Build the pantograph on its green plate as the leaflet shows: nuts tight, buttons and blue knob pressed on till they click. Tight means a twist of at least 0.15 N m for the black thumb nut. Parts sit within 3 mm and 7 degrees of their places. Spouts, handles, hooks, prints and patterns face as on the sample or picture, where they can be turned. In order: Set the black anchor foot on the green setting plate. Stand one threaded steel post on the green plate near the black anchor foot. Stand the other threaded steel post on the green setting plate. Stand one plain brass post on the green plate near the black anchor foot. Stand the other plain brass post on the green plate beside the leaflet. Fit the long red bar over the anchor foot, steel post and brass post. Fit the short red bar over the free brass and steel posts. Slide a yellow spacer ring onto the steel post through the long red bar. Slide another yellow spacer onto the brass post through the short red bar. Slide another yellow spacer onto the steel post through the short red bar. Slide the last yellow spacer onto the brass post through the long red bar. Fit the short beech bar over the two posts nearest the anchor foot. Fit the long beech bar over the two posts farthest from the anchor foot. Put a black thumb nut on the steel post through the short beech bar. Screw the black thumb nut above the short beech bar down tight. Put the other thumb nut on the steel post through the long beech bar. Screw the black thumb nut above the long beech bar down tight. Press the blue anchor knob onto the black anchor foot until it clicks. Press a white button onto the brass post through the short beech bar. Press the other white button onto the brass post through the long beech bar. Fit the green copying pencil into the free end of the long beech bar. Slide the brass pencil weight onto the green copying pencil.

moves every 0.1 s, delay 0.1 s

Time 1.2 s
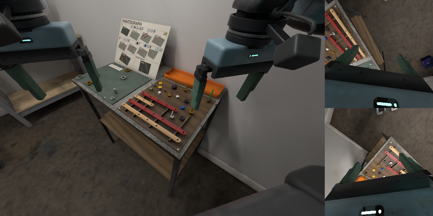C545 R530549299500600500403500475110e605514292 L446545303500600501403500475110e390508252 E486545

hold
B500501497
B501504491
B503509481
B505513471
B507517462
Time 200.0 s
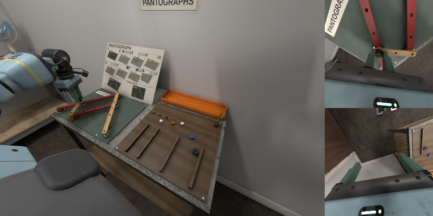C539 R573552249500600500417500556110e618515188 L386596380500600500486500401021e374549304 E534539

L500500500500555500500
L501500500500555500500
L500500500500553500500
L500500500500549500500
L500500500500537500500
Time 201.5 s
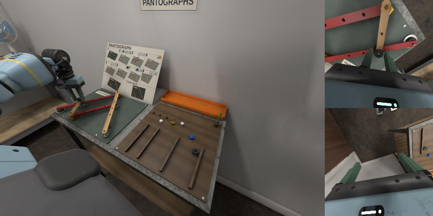C539 R573552249500600500417500556110e617515188 L386596380500600500400500498032e374549304 E534539

L500500500500485500500
L500500500500469500500
L500500500500455500500
L500500500500449500500
L500500500500447500500
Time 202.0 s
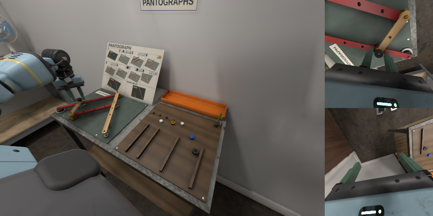C539 R573552249500600500417500556110e617515188 L386596380500600500416500446032e374549304 E534539

L500500500500446500500
L500500500500445500500
L500500500500445500500
L500500500500446500500
L500500500500446500500
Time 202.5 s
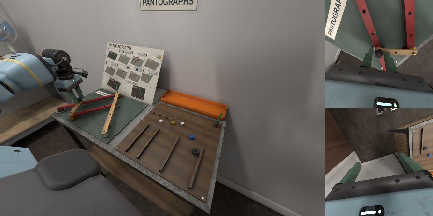C539 R573552249500600500417500556110e617515188 L386596380500600500501500400032e374549303 E534539

L500500500500446500500
L500500500500445500500
L500500500500445500500
L500500500500446500500
L500500500500446500500
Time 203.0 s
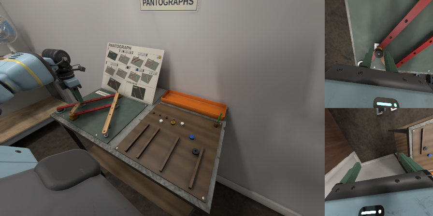C539 R573552249500600500417500556110e617515188 L386596380500600500586501449032e374549304 E534539

L500500500500446500500
L500500500500446500500
L500500500500445500500
L500500500500445500500
L500500500500445500500
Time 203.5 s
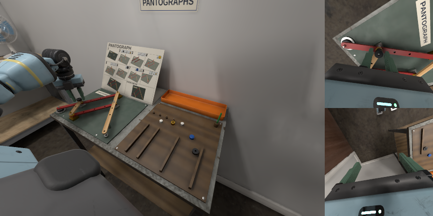C539 R573552249500600500417500556110e617515188 L386596380500600500588500547032e374550304 E534539

L500500500500446500500
L500500500500446500500
L500500500500446500500
L500500500500445500500
L500500500500446499500
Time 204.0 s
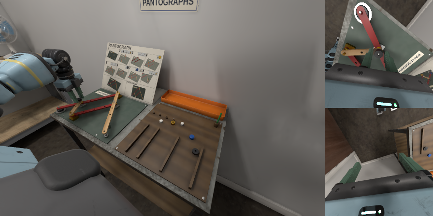C539 R573552249500600500417500556110e617515188 L386596380500600500506500600032e374550304 E534539

L500500500500447499500
L500500500499450500500
L500500500499463500500
L500500500500478500500
L500500499500489500500
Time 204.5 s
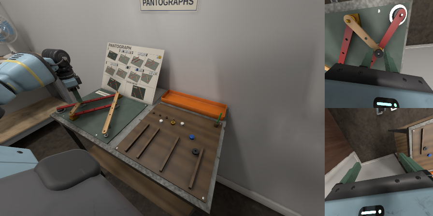C539 R573552249500600500417500556110e617515188 L385596380500600500430500571032e374551304 E534539

hold
hold
L500500501500501500468
hold
L500500500
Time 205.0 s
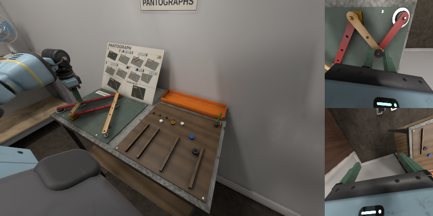C539 R573552249500600500417500556110e617515188 L386596380500600500426501567022e374550304 E534539

hold
L500500500500501500500
L500500500500506500500
L500501500500515500500
L500501500500531500500
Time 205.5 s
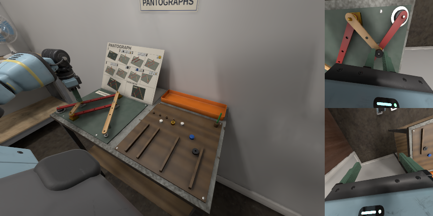C539 R573552249500600500417500556110e617515188 L386596380500600500431500572021e374550304 E534539

L500501500500545500500
L500501500500552500500
L500501500500554500500
L500501500500554500500
L500501500500554500500
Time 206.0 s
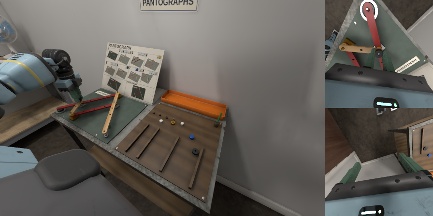C539 R573552249500600500417500556110e617515188 L386596380500600500511500599021e374551304 E534539

L500501500501554500500
L500501500501555500500
L500501500500554500500
L500501500500554500500
L500501500500555500500
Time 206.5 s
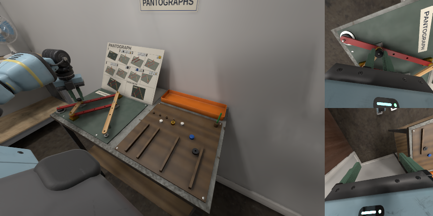C539 R573552249500600500417500556110e617515188 L386596380500600500590500543021e374550304 E534539

L500501500500555500500
L500501500500554500500
L500501500500555500500
L500500500500554500500
L500500501500554500500
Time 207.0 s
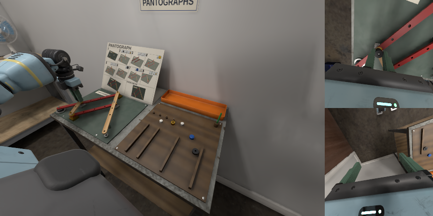C539 R573552249500600500417500556110e617515188 L386596380500600501583501445021e374549303 E534539

L500500501500554500500
L500500500500555499500
L500500500500554499500
L500500500500555500500
L500500500501554500500
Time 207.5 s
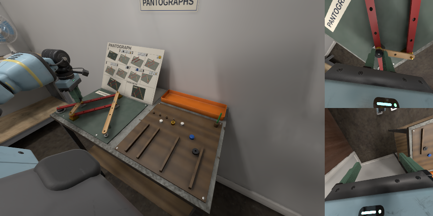C539 R573552249500600500417500556110e617515188 L386596380500600500496500400021e374550304 E534539

L500500500500554500500
L500500500500554500500
L500500500500555500500
L500500500500554500500
L500500500500549500500
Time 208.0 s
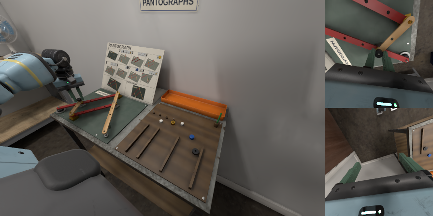C539 R573552249500600500417500556110e617515188 L385596380500600500413500451021e374550303 E534539

L500500500500537500500
L500500500500523500500
L500500500500510500500
hold
hold
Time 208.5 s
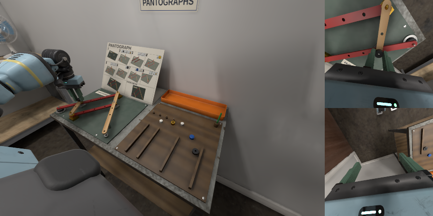C539 R573552249500600500417500556110e617515188 L386596380500600500400500497021e374550304 E534539

L500500500500500500511
hold
hold
hold
L500500500500499500500
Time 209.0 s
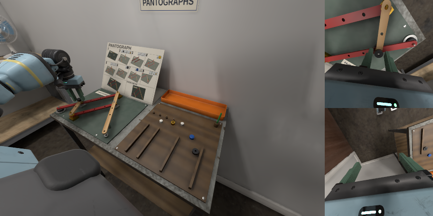C539 R573552249500600500417500556110e617515188 L385596380500600500400500497032e374550304 E534539

L500500500500494500500
L500500500500485500500
L500500500500469500500
L500500500500456500500
L500500500500449500500
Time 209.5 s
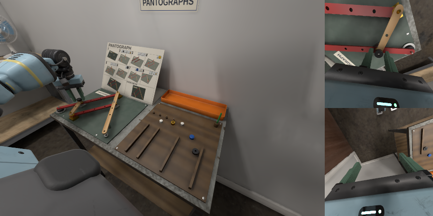C539 R573552249500600500417500556110e617515188 L385596380500600500407500464032e374550304 E534539

L500500500500446500500
L500500500500446500500
L500500500500446500500
L500500500500445500500
L500500500500446500500
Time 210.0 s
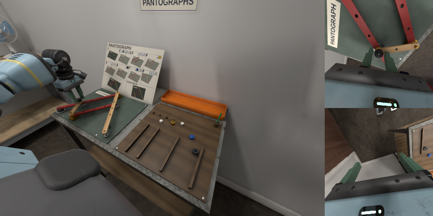C539 R573552249500600500417500556110e617515188 L386596380500600500481500402032e374550303 E534539

L500500500500446500500
L500500500500446500500
L500500500500445500500
L500500500500446500500
L500500500500446500500
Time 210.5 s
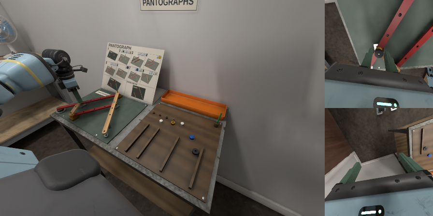C539 R573552249500600500417500556110e617515188 L386596380500600500574501433032e374550303 E534539

L500500500500446500500e499498500
L500500500500445500500
L500499500500446500500
L500500500500446500500
L500501500500446500500
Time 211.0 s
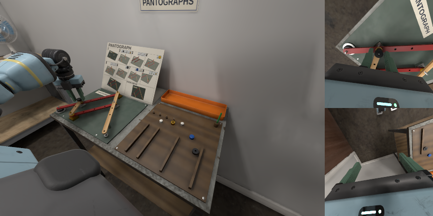C539 R573552249500600500417500556110e617515188 L386596379500600500596500527032e374550304 E534539

L500500500500445500500
L500500500500446500500
L500500500500446500500
L500500500500445500500
L500500500499445500500
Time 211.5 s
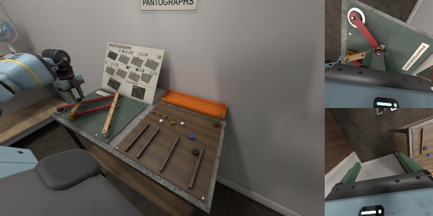C539 R573552249500600500417500556110e617515188 L385596380500600500527500596032e374550304 E534539

L500500500499445500500
L500500500500447500500
L500500500500450500500
L500500500500463500500
L500501500500477500500
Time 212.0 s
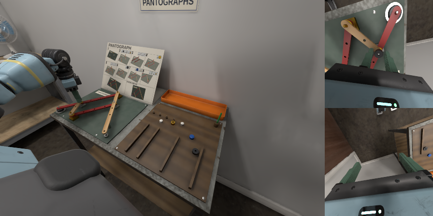C539 R573552249500600500417500556110e617515188 L385596380500600500436500577032e374550304 E534539

L500500500500490500500
hold
hold
L500500500500500500468
hold
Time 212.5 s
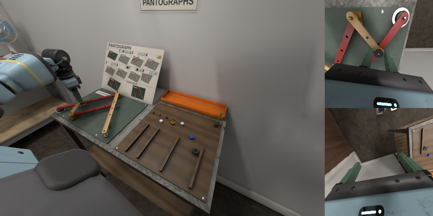C539 R573552249500600500417500556110e617515188 L385596380500600500426500568032e374550304 E534539

hold
hold
L500500500500501500500
L500501500500507500500
L500501500500515500500
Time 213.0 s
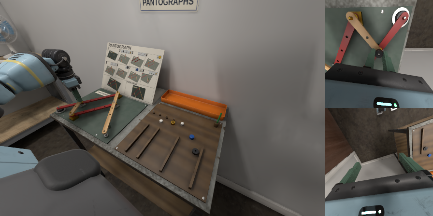C539 R573552249500600500417500556110e617515188 L385596380500600500427500569021e374550304 E534539

L500501500500530500500
L500501500500544500500
L500501500500552500500
L500501500500554500500
L500501500500554500500
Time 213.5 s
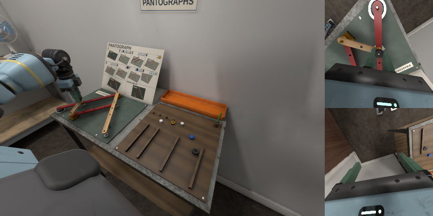C539 R573552249500600500417500556110e617515188 L385596380500600500490500600021e374550304 E534539

L500501500500554500500
L500501500500553500500
L500501500500554500500
L500501500500554500500
L500501500500554500500
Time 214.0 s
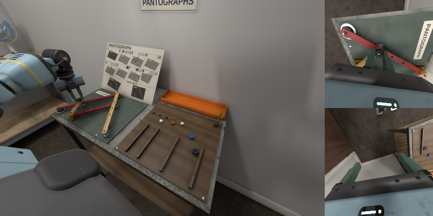C539 R573552249500600500417500556110e617515188 L386596380500600500580500561021e374550304 E534539

L500501500500554500500
L500501500500554500500
L500501500500554500500
L500501500500555500500
L500501500500555500500
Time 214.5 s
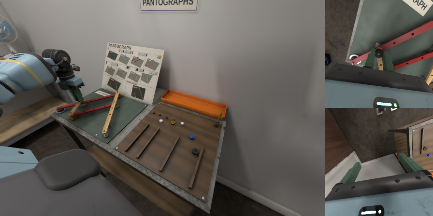C539 R573552249500600500417500556110e617515188 L386596380500600500593500464021e374550304 E534539

L500501500500554500500
L500501500500554500500
L500501500500554500500
L500500500500554500500
L500500500500554500500
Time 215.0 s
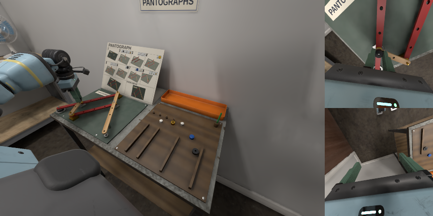C539 R573552249500600500417500556110e617515188 L386596380500600500519500402021e374550304 E534539

L500500500500554499500
L500500500500554499500
L500500500501554500500
L500500500501552500500
L500500500500539500500
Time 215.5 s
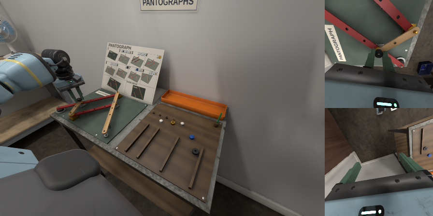C539 R573552249500600500417500556110e617515188 L386596379500600501429501430021e374549303 E534539

L500500500500524500500
L500501500500512500500
hold
hold
L500500500500502500500
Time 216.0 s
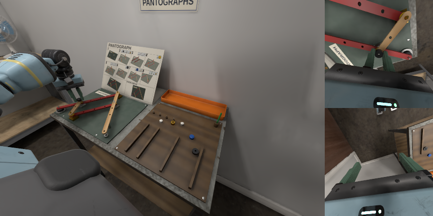C539 R573552249500600500417500556110e617515188 L386596380500600500411501454022e374550304 E534539

hold
hold
L500500500500501500512
hold
hold
hold
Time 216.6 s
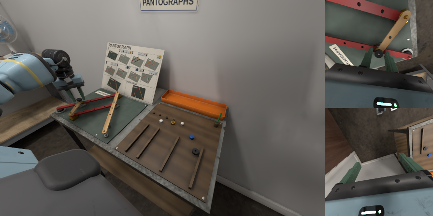C539 R573552249500600500417500556110e617515188 L386596380500600500411500455034e374550304 E534539

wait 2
L500496500
L500491500
L501489499
L504490498500499500500
L514493493500497500500
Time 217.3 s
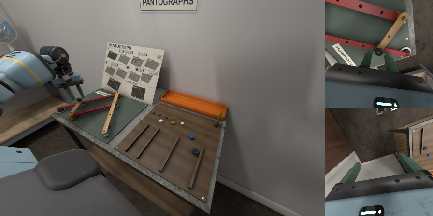C539 R573552249500600500417500556110e617515188 L386593379501600500411501455034e374550304 E534539

L525498488500495500500
L537500482500495500500
L545500477500494500500e494486493
L548500475500494500500
L548500476500494499504
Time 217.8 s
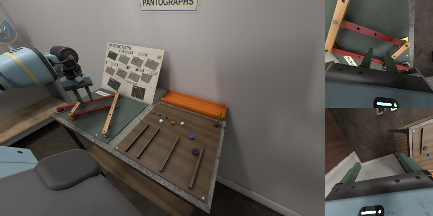C539 R573552249500600500417500556110e617515188 L404592370500600501415500447034e371543301 E534539

L549501476499494499500
L549500476499494500500
L548500476500494500500
L549500475500494500500
L549500476500494499500
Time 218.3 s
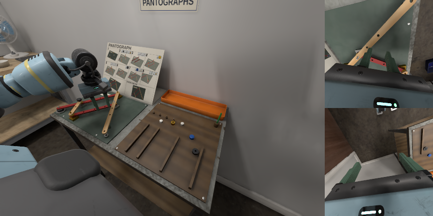C539 R573552249500600500417500556110e617515188 L430592357500600501422500438038e374550304 E534539

L549501476499494499500e523524519
L548501476499494500500e525513520
L549500476500494500500e527506521
L548500476500494500500e529504521
L548500476499493500500e531501521
